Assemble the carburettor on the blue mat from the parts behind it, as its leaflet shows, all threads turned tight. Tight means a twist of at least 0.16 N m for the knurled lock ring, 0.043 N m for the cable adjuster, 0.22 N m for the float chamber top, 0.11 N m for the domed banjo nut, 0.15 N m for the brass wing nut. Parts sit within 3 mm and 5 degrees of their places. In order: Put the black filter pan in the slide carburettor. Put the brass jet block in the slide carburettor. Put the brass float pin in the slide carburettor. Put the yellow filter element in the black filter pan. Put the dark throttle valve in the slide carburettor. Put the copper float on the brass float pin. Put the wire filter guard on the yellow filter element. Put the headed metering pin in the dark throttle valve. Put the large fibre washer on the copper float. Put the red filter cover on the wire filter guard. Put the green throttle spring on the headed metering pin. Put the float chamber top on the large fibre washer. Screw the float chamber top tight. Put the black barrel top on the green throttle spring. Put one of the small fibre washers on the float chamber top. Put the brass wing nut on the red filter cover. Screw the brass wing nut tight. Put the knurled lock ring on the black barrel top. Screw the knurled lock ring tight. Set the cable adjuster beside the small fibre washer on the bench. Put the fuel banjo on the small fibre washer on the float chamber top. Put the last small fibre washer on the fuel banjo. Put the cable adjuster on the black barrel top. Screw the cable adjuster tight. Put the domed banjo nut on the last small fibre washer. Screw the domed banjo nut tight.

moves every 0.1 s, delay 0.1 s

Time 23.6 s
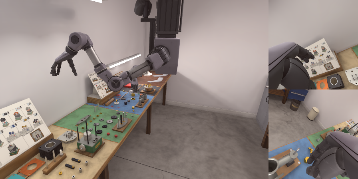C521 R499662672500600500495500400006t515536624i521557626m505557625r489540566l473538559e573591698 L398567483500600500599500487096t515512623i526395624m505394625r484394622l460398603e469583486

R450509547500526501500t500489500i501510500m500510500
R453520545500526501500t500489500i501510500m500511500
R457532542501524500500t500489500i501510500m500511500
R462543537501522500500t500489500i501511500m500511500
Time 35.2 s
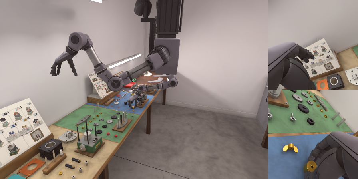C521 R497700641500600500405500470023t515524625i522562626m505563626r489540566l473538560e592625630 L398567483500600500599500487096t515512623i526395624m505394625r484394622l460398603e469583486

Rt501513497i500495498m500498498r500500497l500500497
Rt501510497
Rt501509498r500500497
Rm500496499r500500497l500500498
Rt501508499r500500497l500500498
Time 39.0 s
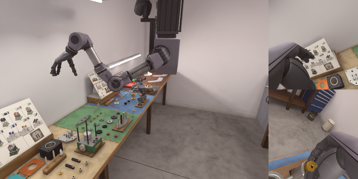C521 R523676674500600499531499405023t515525625i522562625m505564625r488543556l472540550e583591695 L398567483500600500599500487096t515512623i526395624m505394625r484394622l460398603e469584486

Rt500500499i500502500m500502500
Rt500498500i500504500m500504500
Rt500497500i501505500m500505500
Rt500498500i501506500m500505500
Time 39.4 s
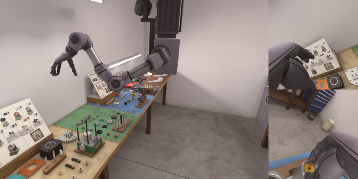C521 R523676674500600500531499405026t514524624i522564625m505566625r488543556l472540550e583591695 L398567483500600500599500487096t515512623i526395624m505394625r484394622l460398603e469584486

Rt500500499i500502500
R500500500t500501500i500501500r500499502l500499501
R500493501t500501500i500501500m500500501r500499505l500499504
R500485501t500501500m500499500r500497506l500499504
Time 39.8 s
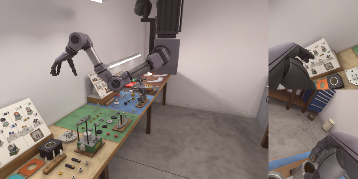C521 R523676674500600500531499405031t515523624i522568625m505570625r488542557l472540551e583589696 L398567483500600500599500487096t515512623i526395624m505394625r484394622l460398603e469583486

R500482501m500499500r500498506l500499505
R500484499r500499505l500499504
R500491499t500501500r500500504l500499504
Rl500499503
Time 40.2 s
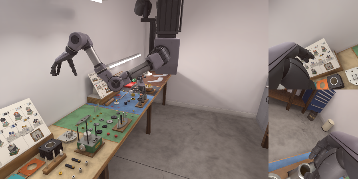C521 R523669674500600500531500405030t515524624i522569625m505569625r489540564l473538557e579577703 L398567483500600500599500487096t515512623i526395624m505394625r484394622l460398603e469583486

hold
R500500500
hold
Rt500496501i500505501m500496498
Rt500485502i502517503m500483487
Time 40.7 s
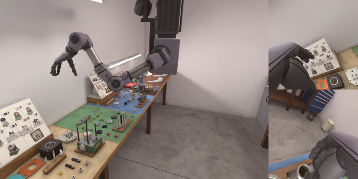C521 R523669674500600500531500405030t515524624i523570625m505568625r489540566l473538559e579577703 L398567483500600500599500487096t515512623i526395624m505394625r484394622l460398603e469583486

Rt500474501i502528501m500474467
Rt501470498i503528498m500481461
Rt501477497i502519497m500492466
Rm500498484
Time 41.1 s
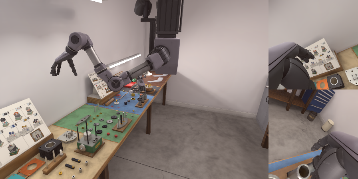C521 R523669674500600500531500405065t515493624i526602625m505543583r489540566l473538559e579577703 L398567483500600500599500487096t515512623i526395624m505394625r484394622l460398603e469583486

Rt500495499m500499494
Rm500500496
Rm500501497
R499499500500502500500t500501500i500498500
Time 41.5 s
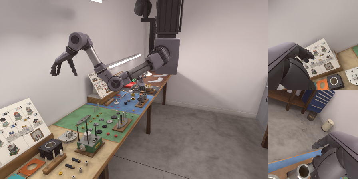C521 R523669674500600500531500405070t515488623i526603625m505543575r489540566l473538559e579577703 L398567483500600500599500487096t515512623i526395624m505394625r484394622l460398603e469583486

R490497499500510500500t500505501i500495500
R479496497500521500500t499508501i499492500
R465497495500534500500t499510501i499493499
R455498494500543500500t500510500
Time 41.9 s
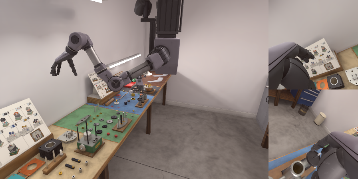C521 R515668673501600500501500400057t515496624i525593627m505543574r489540566l473538559e578575704 L398567483500600500599500487096t515512623i526395624m505394625r484394622l460398603e469583486

R449500493500548500500t500510496i499495497
R447502492501550501500t500511491i499493493
R447503491500551501500t500511487i499490489
R445503491500552501500t500510488i499490487
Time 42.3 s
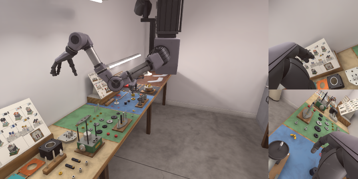C521 R493668670501600500435501424037t515511616i524583619m505543574r489540566l473538559e582592694 L398567483500600500599500487096t515512623i526395624m505394625r484394622l460398603e469584486

R445503491501552501500t500510492i499491490
R446504491501552501500t500510496i499491495
R446505492501552501500t500510499i499490499
R446506493501552500500t500510500i499489500
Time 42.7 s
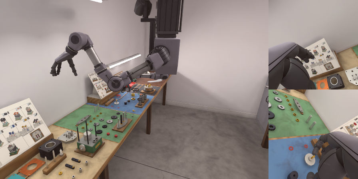C521 R470670667500600498400500491019t515523608i523571610m505543574r489540566l473538559e573625659 L398567483500600500599500487096t515512623i526395624m505394625r484394622l460398603e469584486

R447507492502551499500t501500500i500500499
R447508491502552499500t501501499i500499499m500500498r500500498l500500499
R447509490502551500500t500495500i500497500m500501500r500500501l500500501
R447510490502551500500t500501500i500496501m500500501r500500501l500500501
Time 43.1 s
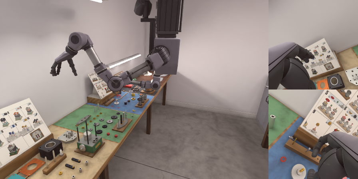C521 R447674664500600498421501562014t516526608i523566609m505544573r489540565l473538559e544633627 L398567483500600500599500487096t515512623i526395624m505394625r484394622l460398603e469584486

R451512491502547500500t500503501i500496501m500500501r500500501
R456514492501542499500t500504500
R465516494501536500500t500504500i500499500
R476516496501526500500t500500499i500498499l500500499
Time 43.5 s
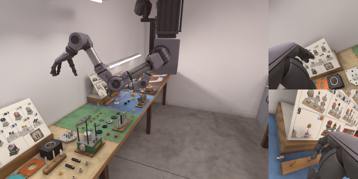C521 R428679661500600499473501596010t516528609i522562610m505544575r489540566l473538560e515623621 L398567483500600500599500487096t515512623i526395624m505394625r484394622l460398603e469584486

R490514498501515500500t500502499i500496498m500500498r500500498l500500498
R496507500501507500500t500501500i500501500m500500499r500501500l500500499
R500502500i500502501m500500501r500500501
Rm500500501r500500501l500500501
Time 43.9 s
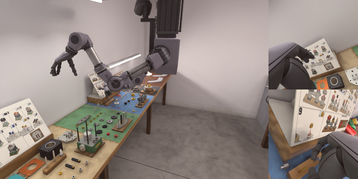C521 R425683661500600500487500599008t516530608i522562609m505544574r489540566l473538559e507618621 L398567483500600500599500487096t515512623i526395624m505394625r484394622l460398603e469584486

hold
R500505500
R500512501
R500517501
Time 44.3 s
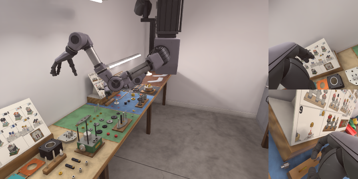C521 R425685661500600500487500599008t516530608i522563610m505544574r489540566l473538560e507618621 L398567483500600500599500487096t515512623i526395624m505394625r484394622l460398603e469583486

R501519501
R500515500
R500510500
R500506500
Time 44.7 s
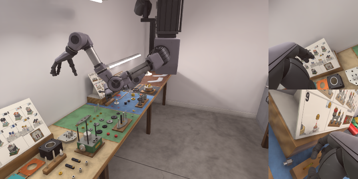C521 R425692661500600500487500599008t516530608i522563610m505544574r489540566l473538560e505616622 L398567483500600500599500487096t515512623i526395624m505394625r484394622l460398603e469583486

hold
hold
Rt500501500i500499500
Rt500504500i500496500
Rt500505500i500495500
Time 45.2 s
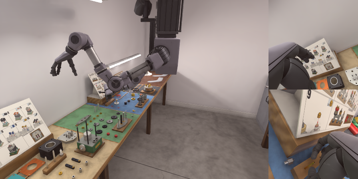C521 R426693661500600500487500599007t516531608i522562610m505544574r489540566l473538560e504616623 L398567483500600500599500487096t515512623i526395624m505394625r484394622l460398603e469583486

Ri499495500
Rt499503500i499495500
Ri499495500
Rt500503500i500494500
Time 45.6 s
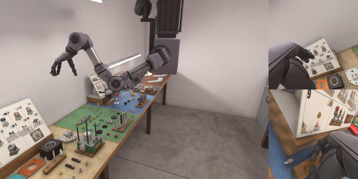C521 R426693661500600500487500599000t515535608i522556610m505544574r489540566l473538560e504616623 L398567483500600500599500487096t515512623i526395624m505394625r484394622l460398603e469583486

Rt500503500i499495499
Rt500504500
Rt501501499m500500499r500500499l500500499
Rm500500498r500500498l500500498
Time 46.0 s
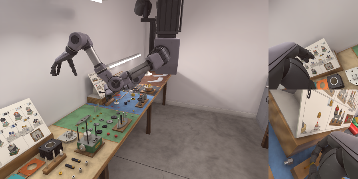C521 R426693661500600500487500599000t515538609i521551610m505544574r489540566l473538560e504616623 L398567483500600500599500487096t515512623i526395624m505394625r484394622l460398603e469583486

Rm500500497r500500497
Rt500502499i500498499l500500498
hold
hold
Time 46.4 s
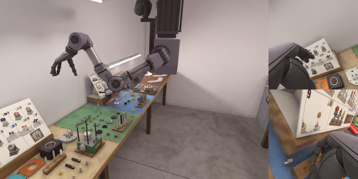C521 R426693661500600500487500599000t515537608i521551610m505544571r489540563l473538557e504616623 L398567483500600500599500487096t515512623i526395624m505394625r484394622l460398603e469583486

R500492500
R500485500
R500486500
R501490500
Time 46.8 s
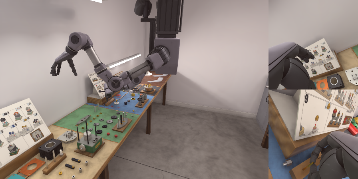C521 R426689661500600500487500599000t515537608i521551610m505544571r489540563l473538557e506618622 L398567483500600500599500487096t515512623i526395624m505394625r484394622l460398603e469583486

R508486502499501500500
R518482505499503501500
R534480511500505501500
R548482515500507500500
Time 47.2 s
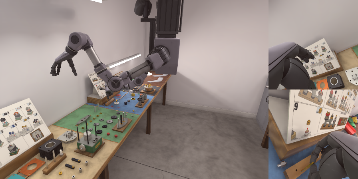C521 R431682663499600499489501599000t515537608i521551610m505544571r489540563l473538557e516623621 L398567483500600500599500487096t515512623i526395624m505394625r484394622l460398603e469583486

R560485518499509500500
R564487520500509500500
R566489520500509500500
R565492520500509500500
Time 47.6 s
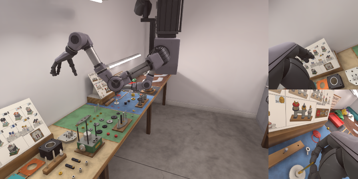C521 R456675670498600499502501600000t515537608i521551610m505544571r489540563l473538557e539632623 L398567483500600500599500487096t515512623i526395624m505394625r484394622l460398603e469583486

R567493521499510500500
R569494521499510500500
R566495521500509500500
R566496521500509500500
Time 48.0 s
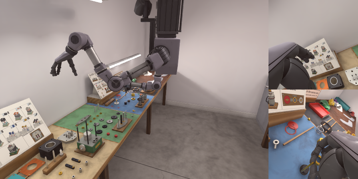C521 R485672678496600498515502599000t515537608i521551610m505544571r489540563l473538557e564633633 L398567483500600500599500487096t515512623i526395624m505394625r484394622l460398603e469583486

R567497521500510500500
R567498520500510500500
R566500520499509500500
R562501519499509500500
